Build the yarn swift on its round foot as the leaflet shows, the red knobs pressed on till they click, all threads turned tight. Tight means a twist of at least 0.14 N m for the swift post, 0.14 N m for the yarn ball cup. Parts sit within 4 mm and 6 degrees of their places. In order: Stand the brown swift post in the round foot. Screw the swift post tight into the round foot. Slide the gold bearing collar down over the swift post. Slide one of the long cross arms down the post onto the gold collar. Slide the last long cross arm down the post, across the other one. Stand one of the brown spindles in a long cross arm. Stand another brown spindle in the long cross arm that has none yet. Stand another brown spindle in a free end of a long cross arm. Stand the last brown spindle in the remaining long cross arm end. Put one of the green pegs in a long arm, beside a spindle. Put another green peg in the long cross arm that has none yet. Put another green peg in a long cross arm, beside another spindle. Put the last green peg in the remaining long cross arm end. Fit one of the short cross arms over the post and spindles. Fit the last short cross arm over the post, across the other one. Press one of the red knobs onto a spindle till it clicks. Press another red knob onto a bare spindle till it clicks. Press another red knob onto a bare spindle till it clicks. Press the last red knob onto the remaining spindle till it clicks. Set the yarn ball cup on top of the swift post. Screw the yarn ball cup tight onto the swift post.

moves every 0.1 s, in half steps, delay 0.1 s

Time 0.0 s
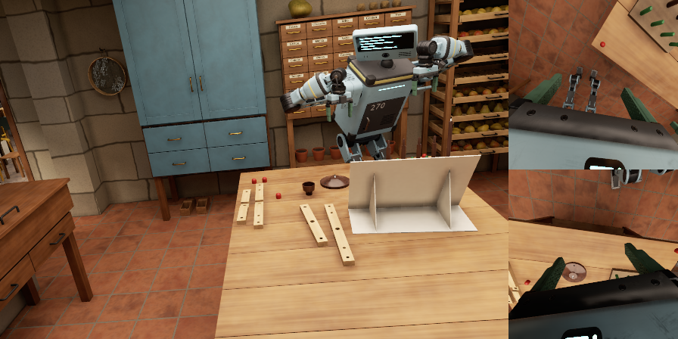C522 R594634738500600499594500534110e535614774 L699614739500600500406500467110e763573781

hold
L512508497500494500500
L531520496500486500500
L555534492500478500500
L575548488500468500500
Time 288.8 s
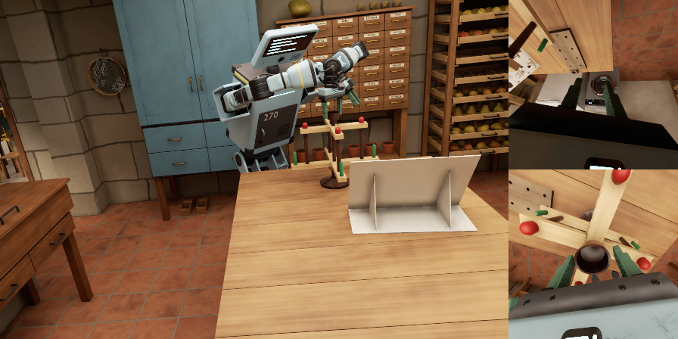C522 R574614676501600502419502441065e498575681 L614615726552582476544499590040e633561801

hold
R498500499500516500500
R500500500500560500500
R501500498500600500500e499492502
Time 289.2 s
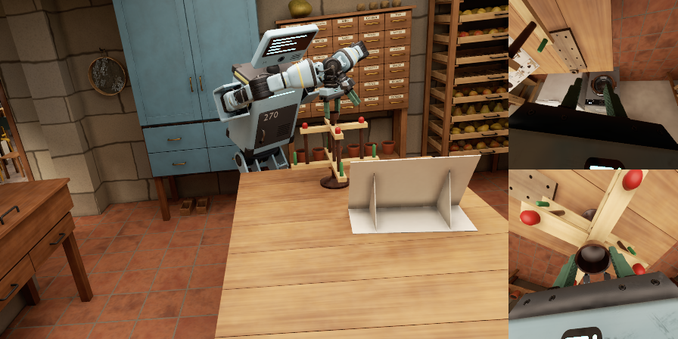C522 R574614676501600502421502438057e498575681 L614615726552582476544499590040e633561801

R499500497500616500500
R498500499500618500500e496486502 Le499498502
R498500499498618499500 Le501506498
R498500499500618500500
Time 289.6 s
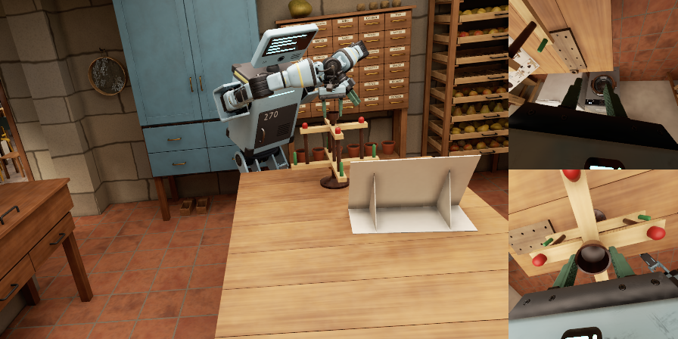C522 R574614676501600502401501515057e498573682 L614615726552582476544499590040e633561801

R499498497500618500500e497488505
R497498498500618500500
R497498498500618500500e497484505
R497498498500620500500
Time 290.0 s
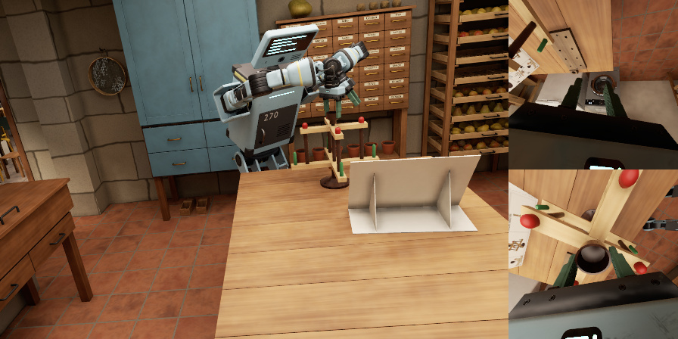C522 R574614676501600502449499586057e498571683 L615615726552582476544499590040e633562801

R497498498500618500500
R497498498500618500500e497482508
R497498498500618500500
R497498501500620500500
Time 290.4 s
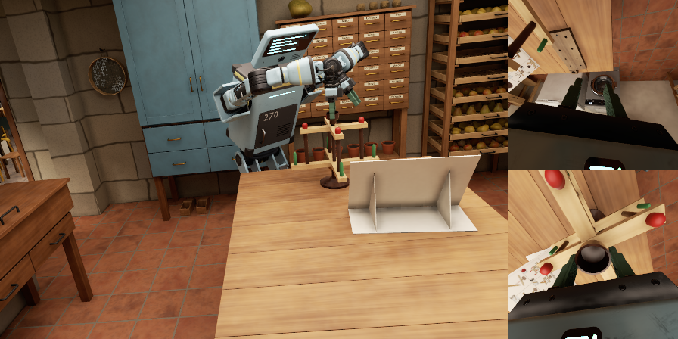C522 R574614676501600502535498594057e497567684 L615615726552582476544499590040e633561801

R498498499500620500500e498480511
R498498499500618500500
R497498501500618500500
R498498499500618500500e502482511
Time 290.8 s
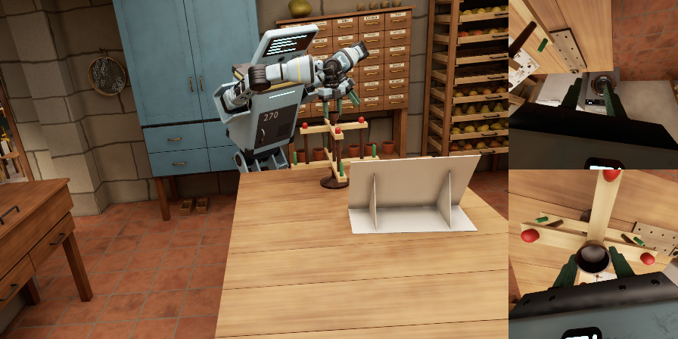C522 R574614676501600501595499531057e497564686 L614615726552582476544499590040e633561801

R498496499500618500500
R498496499500618500500e503480514
R498496499500618500500
R498496499498604499500
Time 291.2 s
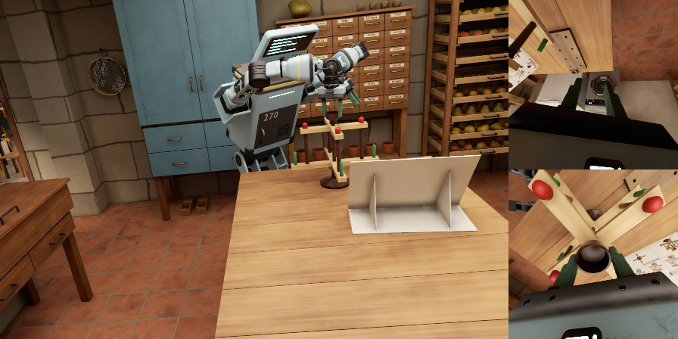C522 R574614676500600502584501446057e498560688 L614615726552582476544499590040e633562801

R498496499498560499500
hold
hold
R501496498500500500513
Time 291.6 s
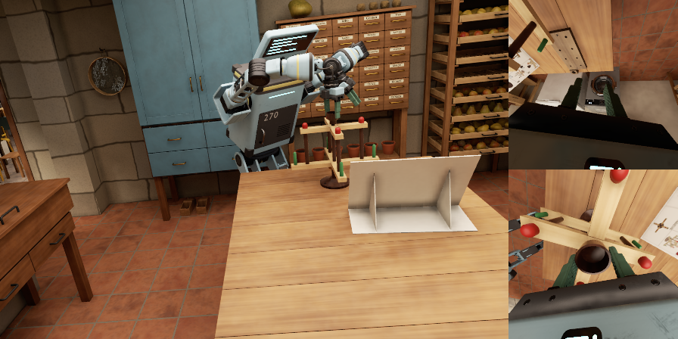C522 R574614676500600502549501413057e498559689 L614615726552582476544499590040e633562801

hold
hold
R499500502
R499502502500498500500
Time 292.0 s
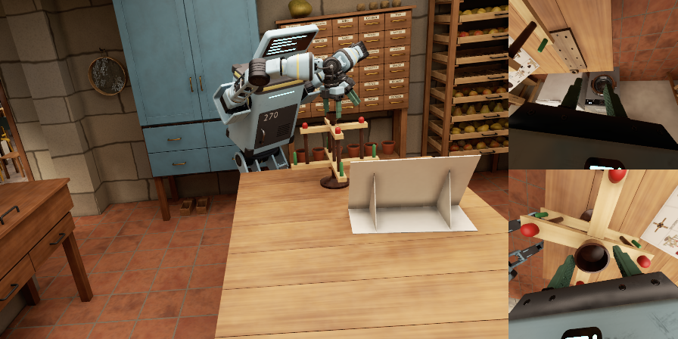C522 R574614675500600502549501413070e498559689 L614615726552582476544499590040e633561801

R500500500500466500500e497498501
R500500500500422500500
R500500500500396500500
R500502500500388500500e498516489
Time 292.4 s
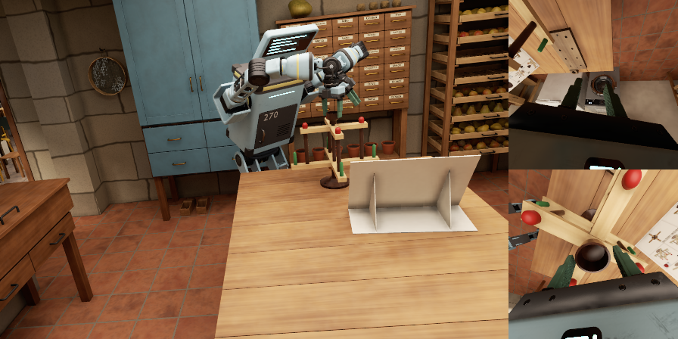C522 R574613676501600501571501430070e498559689 L614615726552582476544499590040e633561801

R500500500500388500500
R499500502499388502500
R500502500499390502500e501516491
R500502500500388500500
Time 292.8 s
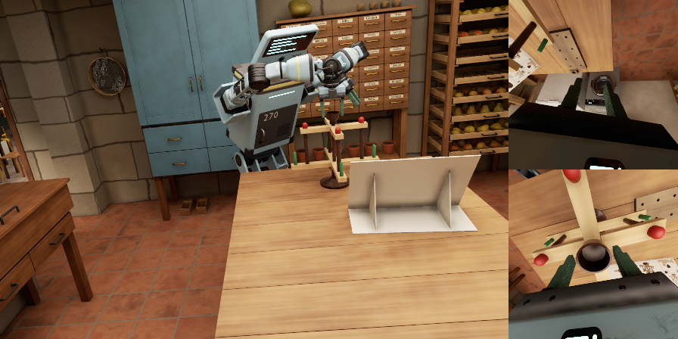C522 R574613676501600501600499506070e497563686 L614615726552582476544499590040e633561801

R500500500500388500500e498514492
R500500500500388500500
R500500500500388500500e505512493
R500500500499388502500
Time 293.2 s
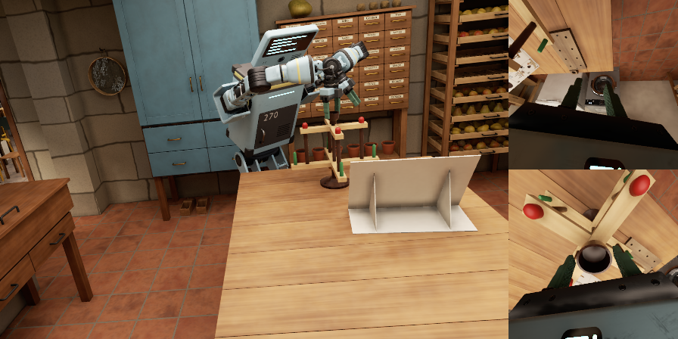C522 R574613676501600501562498579070e497567684 L614615726552582476544499590040e633562801

R500500500499390502500
R500502500500390500500e503510495
R500500500500388500500
R501500503500388500500
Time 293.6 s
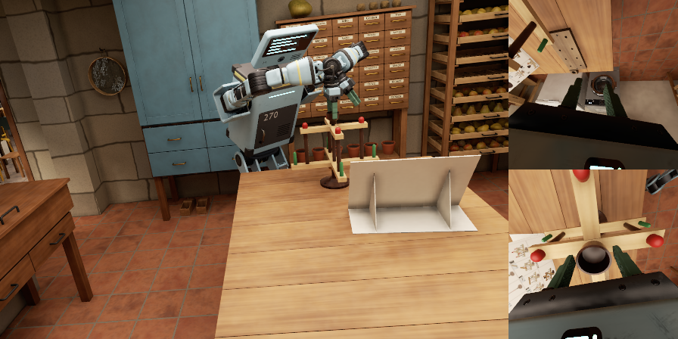C522 R574614675501600501483499598070e497569683 L614615726552582476544499590040e633561801

R502500501500390500500e501514496
R501502498500388500500
R500500500499388502500e498508499
R499502502499388502500
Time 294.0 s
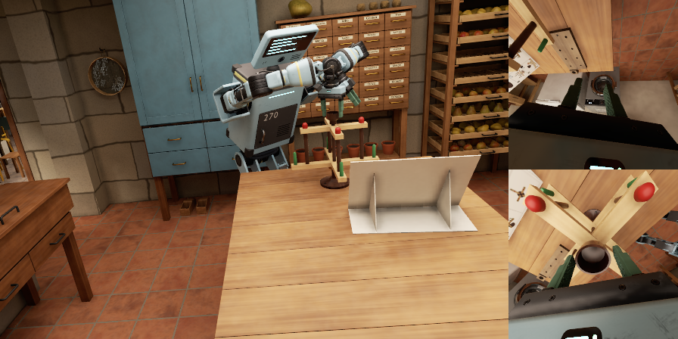C522 R574613676501600501415500553070e498572682 L614615726552582476544499590040e633561801

R500500500500388500500
R500502500500390500482e504508498
R500500500500422500500
R500498500500466500500
